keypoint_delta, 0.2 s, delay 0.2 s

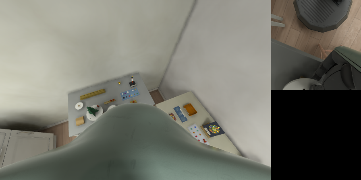R -239 948 240, -12 43 89, 3 90 -43, 0, tips 19 47 147, 25 65 149, 8 53 78, -13 50 70. Base. Camera 1788, 0 87 49, 100 0 0

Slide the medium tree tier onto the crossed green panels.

R502512487497437515493440525t504520492i502479490m500501497r500501498 B500500500
